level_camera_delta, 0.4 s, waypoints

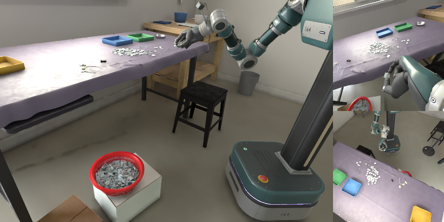R 64 217 984, -64 71 -31, -36 8 93, 7, tips 18 30 107, 18 61 108, 6 43 68, -10 41 61, -21 40 55. Camera 994, 4 50 86, 100 -8 0

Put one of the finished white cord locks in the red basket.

R455488383495470503497t500502499i501496499m501500501r500500500l500500500
